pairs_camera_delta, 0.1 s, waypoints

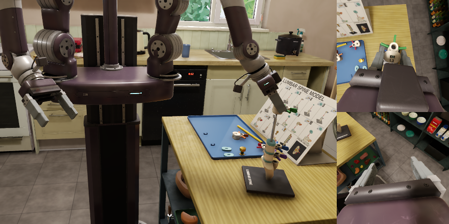R -308 14 817, 62 77 -18, -46 18 -87, 94. L 374 -21 979, 57 79 23, -13 36 -92, 45. Base. Camera 627, 4 -93 -36

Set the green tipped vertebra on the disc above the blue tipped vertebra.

R: position x=+1 y=+0 z=+0 | L: position x=-1 y=+8 z=+3 rotation rx=-0.2 ry=-0.6 rz=-0.3 grip=-10 | base forward=+0 left=+0 turn_left=+0.0
